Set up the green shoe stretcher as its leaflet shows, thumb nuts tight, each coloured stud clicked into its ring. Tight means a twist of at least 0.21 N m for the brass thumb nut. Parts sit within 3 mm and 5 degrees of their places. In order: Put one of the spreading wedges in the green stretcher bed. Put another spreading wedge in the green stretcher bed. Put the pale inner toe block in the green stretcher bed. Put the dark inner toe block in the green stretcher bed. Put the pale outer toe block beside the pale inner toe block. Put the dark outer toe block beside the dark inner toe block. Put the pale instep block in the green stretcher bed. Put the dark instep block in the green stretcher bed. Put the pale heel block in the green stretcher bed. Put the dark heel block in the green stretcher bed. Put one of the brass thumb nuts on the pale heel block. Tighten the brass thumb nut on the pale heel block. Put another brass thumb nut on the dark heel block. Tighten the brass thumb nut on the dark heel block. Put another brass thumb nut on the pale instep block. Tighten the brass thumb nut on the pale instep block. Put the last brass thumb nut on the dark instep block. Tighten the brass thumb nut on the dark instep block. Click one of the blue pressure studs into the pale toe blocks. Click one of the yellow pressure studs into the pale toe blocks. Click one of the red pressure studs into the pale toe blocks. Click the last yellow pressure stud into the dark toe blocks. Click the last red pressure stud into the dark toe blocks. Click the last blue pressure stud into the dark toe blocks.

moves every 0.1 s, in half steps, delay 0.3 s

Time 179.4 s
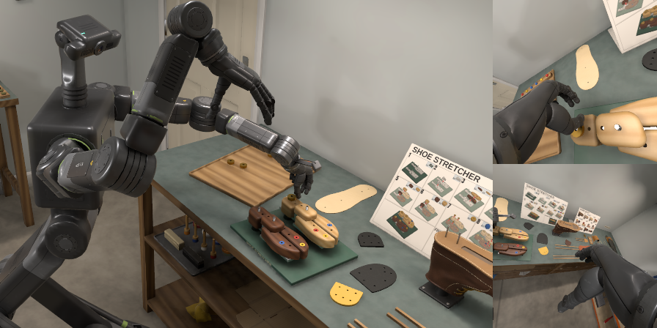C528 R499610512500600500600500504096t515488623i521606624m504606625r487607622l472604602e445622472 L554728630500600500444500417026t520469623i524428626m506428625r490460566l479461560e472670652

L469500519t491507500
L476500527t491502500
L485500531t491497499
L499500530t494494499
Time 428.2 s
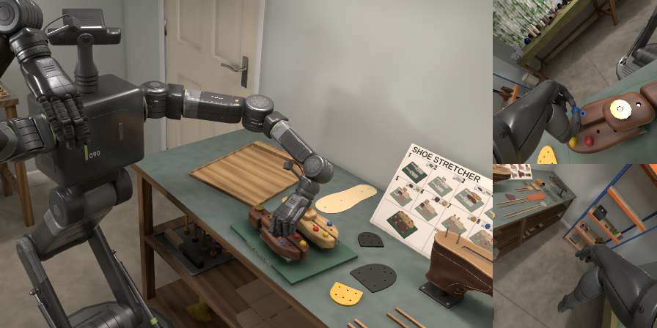C528 R417609482500600500573500432096t515488623i521606624m504606625r487607622l472604602e351622492 L536728571500600499575500566005t518468607i518440608m507455564r490457557l478459552e515664646

hold
hold
hold
L497506500
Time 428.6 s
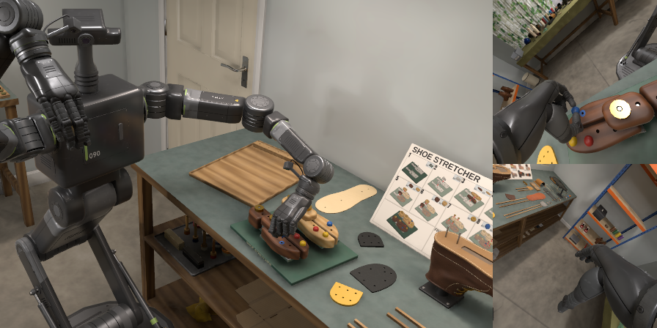C528 R417609482500600500573500432096t515488623i521606624m504606625r487607622l472604602e351622492 L536729571500600499575500566005t518468607i518440608m507455565r490458558l479459553e515664646

L496512499
L496516499
L497512500
L499510502
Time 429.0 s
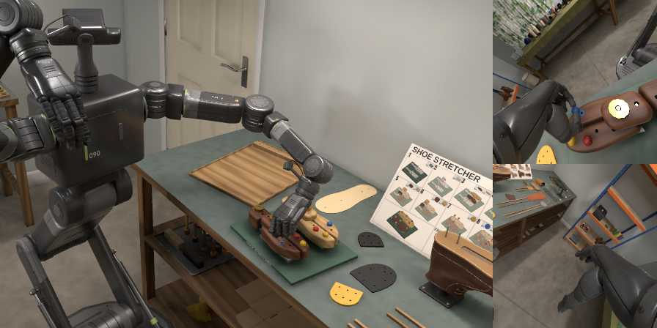C528 R417609482500600500573500432096t515488623i521606624m504606625r487607622l472604602e351622492 L536730571500600499575500566005t518468607i518440608m507455565r490458558l479459553e515665646

L500506500
L498506499
L498504499
hold
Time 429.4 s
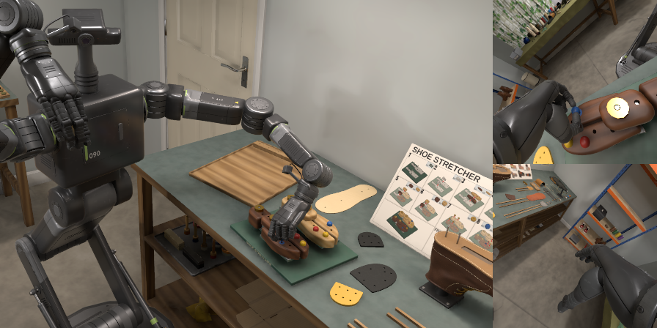C528 R417609482500600500573500432096t515488623i521606624m504606625r487607622l472604602e351622492 L536732571500600500575500566005t518468607i518440608m507455565r490458558l479459553e515666646

L499500502
hold
L499498502
hold
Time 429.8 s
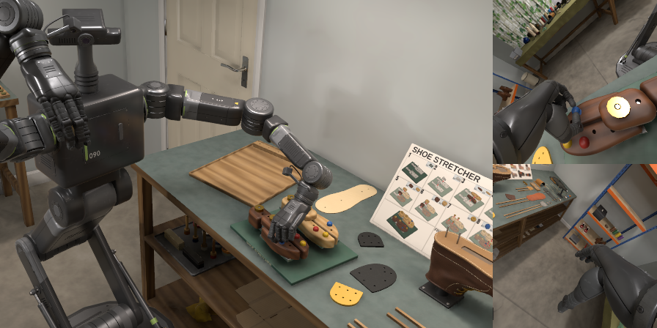C528 R417609482500600500573500432096t515488623i521606624m504606625r487607622l472604602e351622492 L536733571500600500575500566005t518468606i518440608m507455565r490458558l479459553e514667645

L499498502t499496497i501507496m500500501
L499502502t500492496i502510494
L499504502t500491495i502511493m500500499r499499499l500500499
L499506502t500490495i502512494m500500498r499499498l500499499
L499506502m500500497
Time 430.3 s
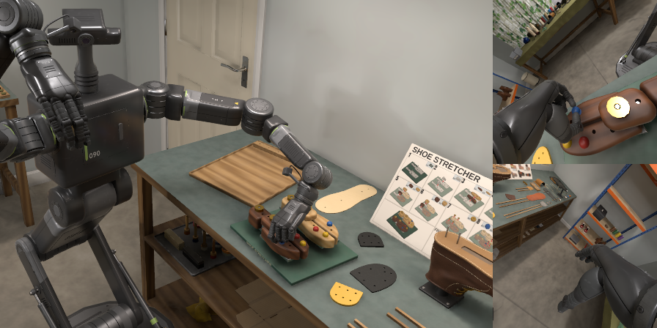C528 R417609482500600500573500432096t515488623i521606624m504606625r487607622l472604602e351622492 L536733571500600499575500566005t518468606i518440608m507455565r490458558l479459553e514667645

L499508502l500499499
L499512502
L499520502t500487493i503514492r500500499
L499526502t500485492i503516491
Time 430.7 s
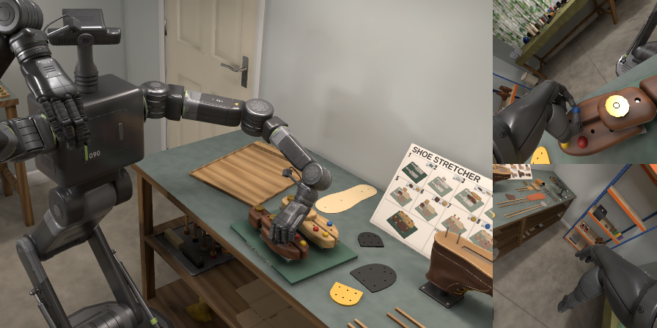C528 R417609482500600500573500432096t515488623i521606624m504606625r487607622l472604602e351622492 L536735571500600499575500566005t517468607i518440608m507455564r490457557l478458552e514668645

L499534502503500500500t501482490i504518489
L497532503t503480489i503519488
Lt504479489i503521488
Lt503478489i504522488
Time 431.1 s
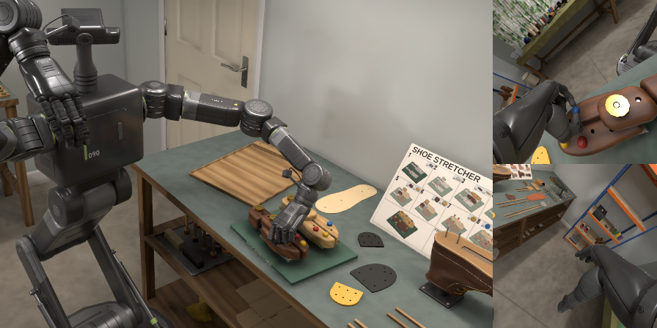C528 R417609483500600500573500432096t515488623i521606624m504606625r487607622l472604602e351622492 L536736571500600499575501566004t517467606i520440607m507455563r490457556l478458551e514669644

hold
Lm500499500
L500524503t502483492i503517491
L500518503t501494498i501506498m500501500
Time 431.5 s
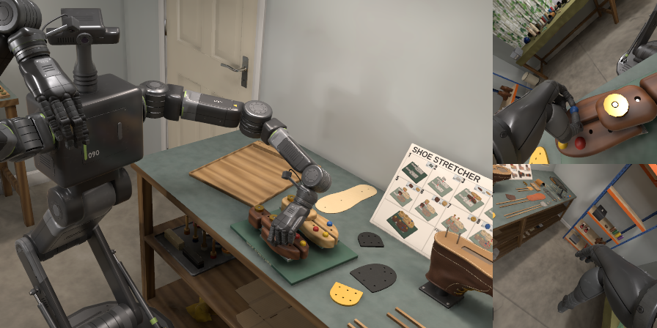C528 R416609483500600500573500432096t515488623i521606624m504606625r487607622l472604602e351622492 L536737571500600499575501566004t518467605i518440607m507455563r490457556l478458551e514669644

L500512503t500501500i499500500m500501500e501496498
L499506502t500502500i500499500
L499500502t500503500i500499500
L499496502t500503500i500498501
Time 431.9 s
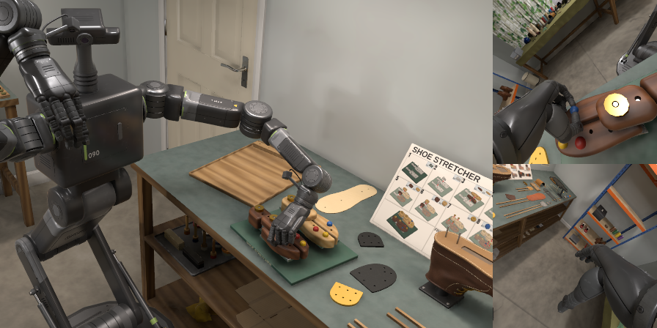C528 R416609483500600500573500432096t515488623i521606624m504606625r487607622l472604602e351622492 L536736571500600499575501566005t518467605i519440607m507455563r490457556l478458551e514669644

Lt499503501i499496501
Lt499503500
L496496502t499500500i499497501
L499490502t500499500
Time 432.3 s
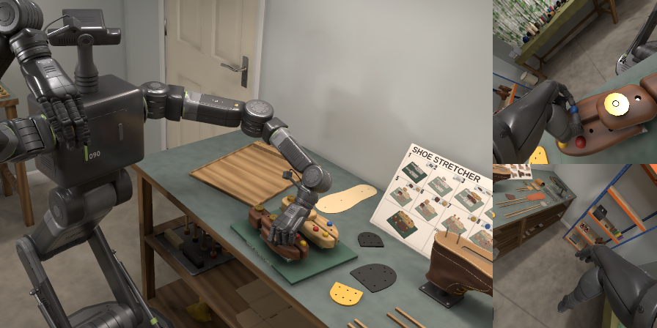C528 R417609482500600500573500432096t515488623i521606624m504606625r487607622l472604602e351622492 L536737571500600500575500566008t518470605i519439606m507456563r490457556l478458551e514668644

L499482502t500499500i500498500m500500502r500501502l500501501
L499474502t500500501i500499500m500500506l500502503
L499474502t500501501m500502507r500502506l501502506
L499482502m500501507r500501504l500501504
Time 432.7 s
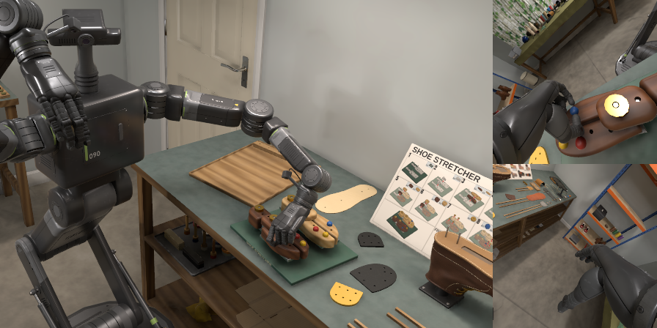C528 R417609482500600500573500432096t515488623i521606624m504606625r487607622l472604602e351622493 L536736571500600500575500566011t517472605i518435607m507456563r490457556l478458551e514668645

L499492502m500500505l501500502
Lm500499504r500500502l500500502
hold
Lr500500502
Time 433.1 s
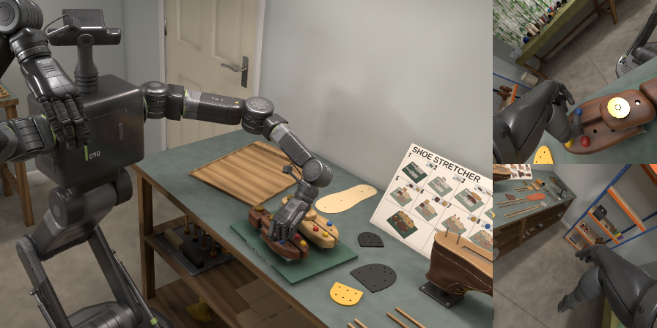C528 R417609482500600500573500432096t515488623i521606624m504606625r487607622l472604602e351622492 L536732571500600500575500566011t517472606i518434607m507457571r490459562l478460556e515666646

Lt500495500i500504500r500501503l501501502
hold
Li500504500
Li500504500r500500501
Li500504500
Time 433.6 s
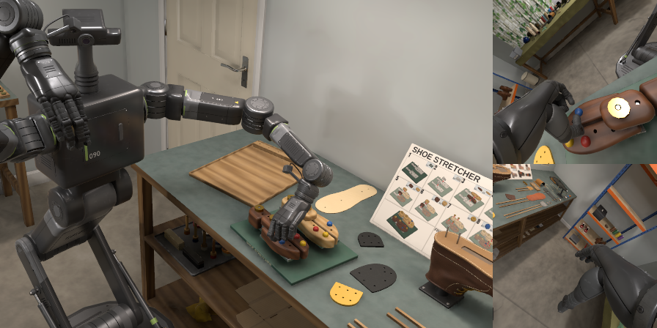C528 R417609482500600500573500432096t515488623i521606624m504606625r487607622l472604602e351622493 L536732571500600500575500566011t517471606i518435607m507456574r490459564l478461558e515666646

Lt500499500i500504500
Lt500498500i500505500
Lt500497500
Lt500497500i500505500
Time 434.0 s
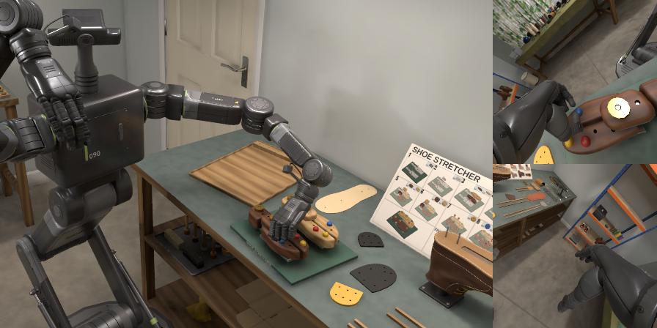C528 R417609482500600500573500432096t515488623i521606624m504606625r487607622l472604602e351622493 L536732571500600500575500566003t517467606i518440608m507456574r490460566l479461560e515666646

Lt500497500i500505500
Lt500497500
Lt500497500i500503500
L500500500t500497500
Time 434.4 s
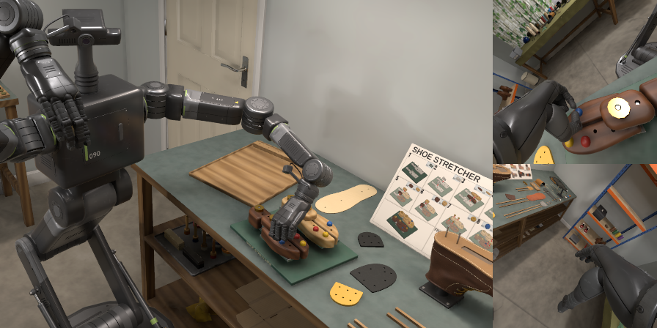C528 R417609482500600500573500432096t515488623i521606624m504606625r487607622l472604602e351622492 L536732571500600500575500566000t517464606i519445608m507456574r490460566l479461560e515666646

L501504498t500496500
L501506498t500496500
L500508500t502493496i502508495m500500499r500500499l500499499
L499508502t501497497i501505497m500500497r500500497l501500497
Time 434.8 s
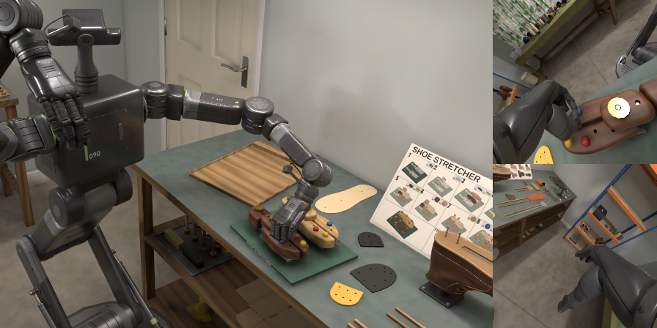C528 R417609482500600500573500432096t515488623i521606624m504606625r487607622l472604602e351622492 L536732571500600500575500566000t517461607i519448608m507456574r490460566l479461560e515666645

L499510502t501499498i501503498l501500497
L500512503t502487492i503512492m500500497r500500497l501500497
L500518503t504476483i505521483m500500497r500500497
L499522504t506471476i507526476m500500497l500500498
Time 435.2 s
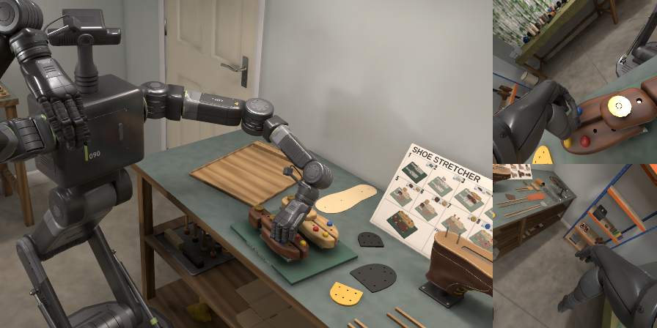C528 R417609482500600500573500432096t515488623i521606624m504606625r487607622l472604602e351622492 L536733570500600500575500566000t517460606i519449607m507456573r490460565l479461558e514667645

L499526504t506471476m500500497r500500497l500500498
L499530504m500500497l500499498
Lm500500497r500499497l501499498
Lm500500497l500499498
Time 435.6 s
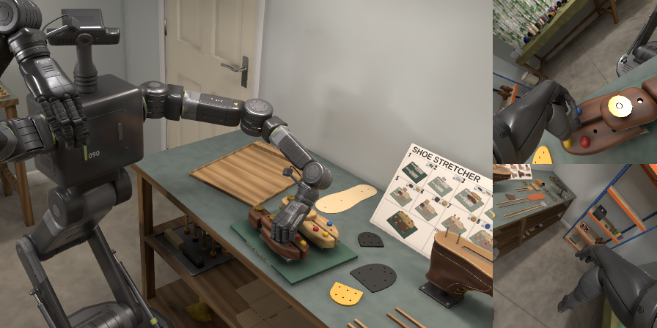C528 R417609482500600500573500432096t515488623i521606624m504606625r487607622l472604602e351622492 L536734570500600499575500566000t518459605i520450606m507456569r490460561l479461555e514668644

Lm500500497r500499498l500499498
Lm500499498r500499498
L502526504t506472477i507526477r500499499
L502518504t504480486i504518486m500500502r500500501l500500501
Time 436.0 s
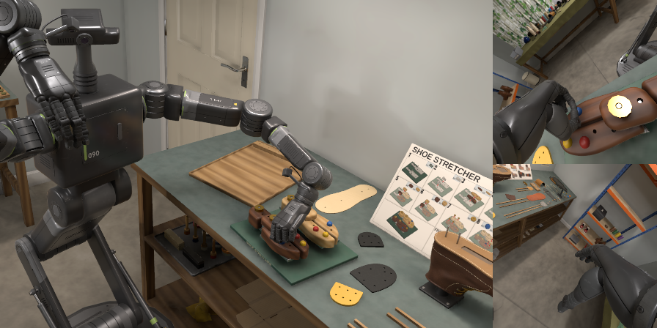C528 R416609483500600500573500432096t515488623i521606624m504606625r487607622l472604602e351622492 L536734570501600499575500566000t517459605i520449606m507456565r490460558l479460553e514668644

L502510504t501497497i500500497m499500504r500500504l501501505
L502504504t500512502i498486501m499501509r500501508l500501504e500494503
L499496504t500514503i498485502l501502504e503490500
L496490505t500515505i498487503l500502503
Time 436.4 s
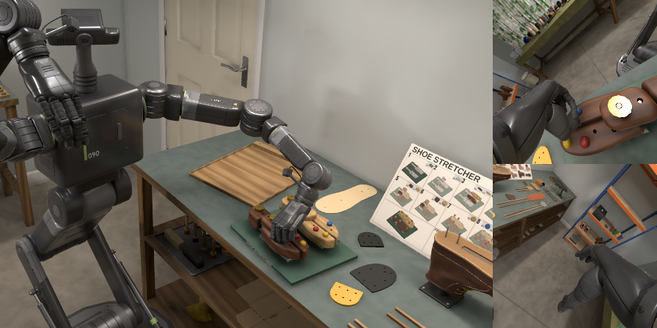C528 R416609482500600500573500432096t515488623i521606624m504606625r487607622l472604602e351622492 L536734570500600499575500566000t518459605i520449606m507456564r490459558l478459552e514668644

L493488505t500510502m500500502r500500502
Lt500503499m500500502l500500502
L497496503t500500499
L499504502t500498499
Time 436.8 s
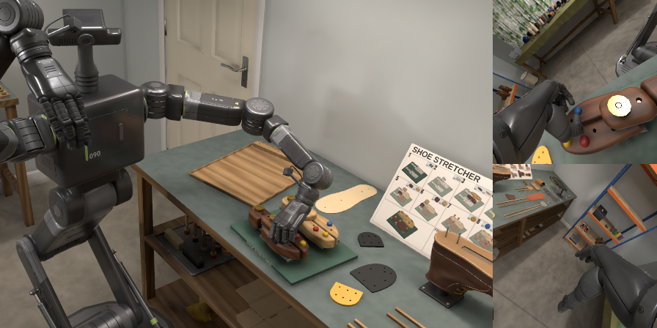C528 R417609482500600500573500432096t515488623i521606624m504606625r487607622l472604602e351622493 L536733571500600500575500566012t518472607i518434607m506457572r490460565l479462558e515666645

L499508502l500499501
L499510502
L499506502
L499504502
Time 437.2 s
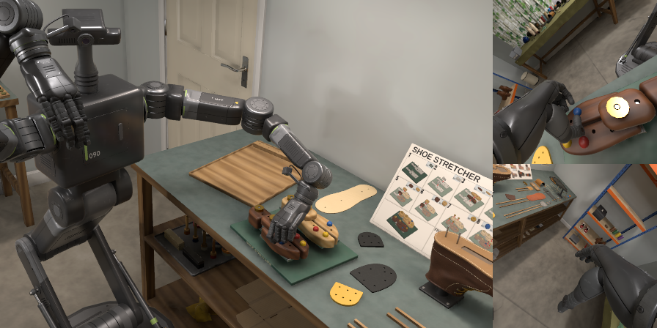C528 R417609482500600500573500432096t515488623i521606624m504606625r487607622l472604602e351622492 L536734571500600500575500566013t518473606i517433608m506457574r490460566l479461559e515666645

L499502502
hold
hold
hold
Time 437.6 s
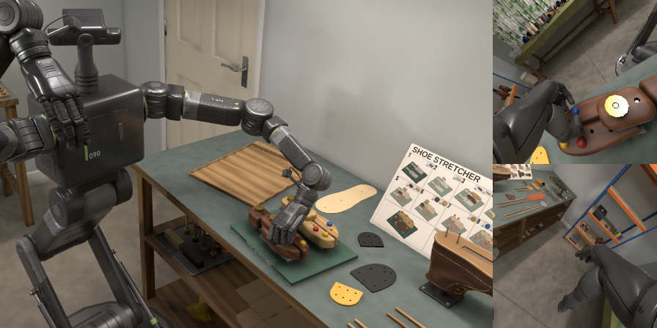C528 R417609482500600500573500432096t515488623i521606624m504606625r487607622l472604602e351622492 L536735571500600500575500566013t518473606i517433608m506457574r490460566l478461560e514667645

Lt500496500i501505500
hold
Lt500496500i500505500
Li500505500
Lt500498500i500505500
Lt500503500i501505500
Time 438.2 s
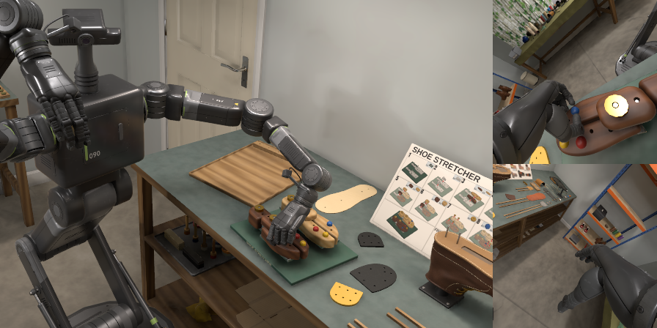C528 R417609482500600500573500432096t515488623i521606624m504606625r487607622l472604602e351622492 L536735571500600500575500566008t518470606i518437608m506457574r490460566l478461560e514667645

Lt500500499i500502498
Lt500496498i501505497m500500498r500500498l501500498
Lt501492497i502507495m500500497r500500497l501500497
Lt501492497i502508496m500500497
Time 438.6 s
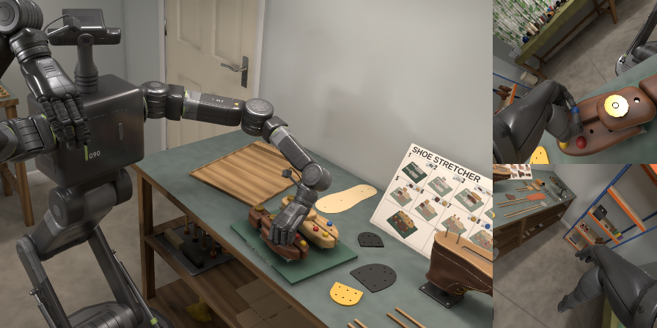C528 R417609482500600500573500432096t515488623i521606624m504606625r487607622l472604602e351622492 L536735571500600500575500566005t518469606i518440609m506457574r490460566l478461560e514667645

Li501509496m500500497r500500497l501500497
Lt500492496i501510495m500500497r500500497
Lt500491496i501511495m500500497l500500498
Li502511494m500500497r500500497l500500498
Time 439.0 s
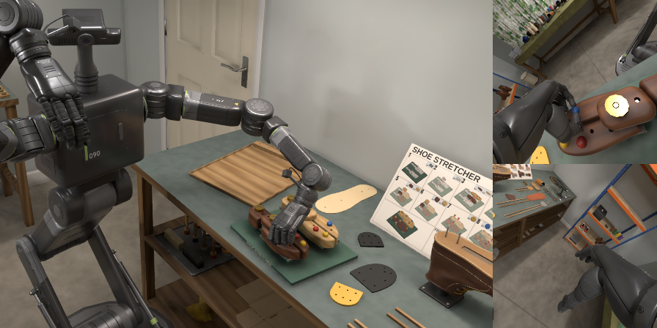C528 R417609482500600500573500432096t515488623i521606624m504606625r487607622l472604602e351622492 L536735571500600500575500566005t518468606i519440608m506457571r490460563l479461557e514667645

Lt501492496i502510495m500500497l500500498
L499498502i502511494m500500497r500499497l500499498
L499496502m500500497l500499498
L499494502t501493496i502509495r499499498
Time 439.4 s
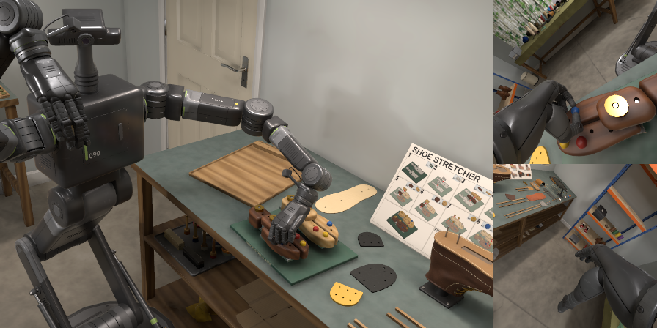C528 R417609482500600500573500432096t515488623i521606624m504606625r487607622l472604602e351622492 L536735571500600500575500566005t517468607i518440608m506457567r491460560l479461554e514667645

Lt500496498i501507497m500499498r499499499l500499499
Lt500497498i501506497l500499499
Lt500496497i501507496m500499499r500498499
Lt501495497i502508496
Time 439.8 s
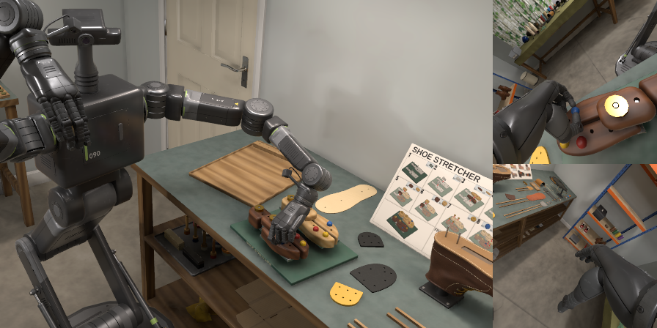C528 R417610482500600500573500432096t515488623i521606624m504606625r487607622l472604602e351622492 L536735571500600500575500566005t518468607i518440609m506456564r490459557l479459552e514667645

Lt501494496i502509495
Lt500495497i501507496
L499494502t500498499i500502499
Lt500501500i500499500r500501500
Lt500502500i500498500
Lt500503500i500497500
Lt500505500i499494499m500501503r500501502l500501501
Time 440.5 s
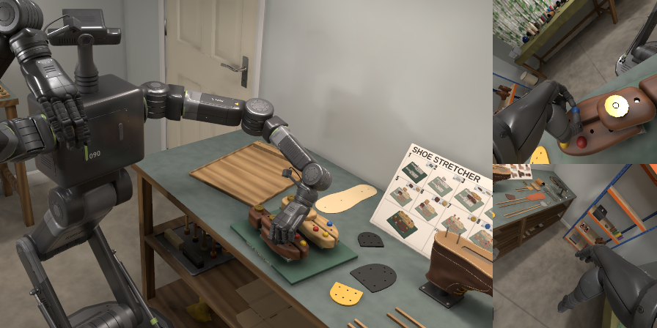C528 R417609482500600500573500432096t515488623i521606624m504606625r487607622l472604602e351622492 L536735571500600500575500566005t518468607i518440609m506455563r490457556l478459551e514667645

Lt499510501i499490499m500501506r500501506l500501503
Lt498514502i498486499m500500507l501503504
Lt498512502i498487501m500500506l501501505
Lt499507500m500500506r500500502
